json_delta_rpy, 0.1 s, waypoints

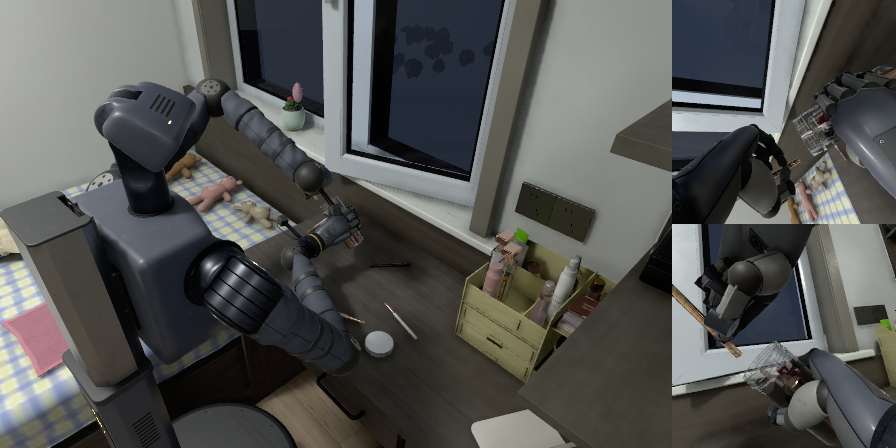R 601 30 128, 86 38 -35, 52 -58 63, 36, tips 16 22 125, 20 82 128, 4 63 125, -12 74 121, -28 82 109. L 545 103 208, 6 66 -75, -99 -3 -11, 0, tips 19 -38 107, 19 -53 108, 6 -45 63, -10 -43 56, -22 -42 51. Base. Camera -226 -704 880, 60 55 -57, 68 -74 0

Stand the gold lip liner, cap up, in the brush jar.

{"right": {"position": {"x": -3.9, "y": -7.1, "z": 1.2}, "rotation": {"roll": 0.2, "pitch": 0.0, "yaw": 0.1}, "grip": 0.23, "thumb": {"thumb_x": -1.0, "thumb_y": 31.1, "thumb_z": -7.0}, "index": {"index_x": -0.1, "index_y": -10.5, "index_z": -0.1}, "middle": {"middle_x": 0.7, "middle_y": -9.8, "middle_z": -3.0}, "ring": {"ring_x": 0.0, "ring_y": 1.1, "ring_z": 0.0}, "little": {"little_x": 1.1, "little_y": -6.0, "little_z": 0.7}}, "left": {"position": {"x": -0.6, "y": 8.0, "z": -7.0}, "rotation": {"roll": -1.4, "pitch": 2.5, "yaw": -4.0}, "thumb": {"thumb_x": 1.2, "thumb_y": -6.9, "thumb_z": -3.1}, "index": {"index_x": 1.3, "index_y": 7.3, "index_z": -4.4}, "middle": {"middle_x": 0.0, "middle_y": -0.1, "middle_z": 0.0}, "ring": {"ring_x": -0.1, "ring_y": -0.3, "ring_z": -0.3}, "little": {"little_x": 0.5, "little_y": 0.5, "little_z": 0.3}}, "base": {"forward": 0.0, "left": 0.0, "turn_left": 0.1}}
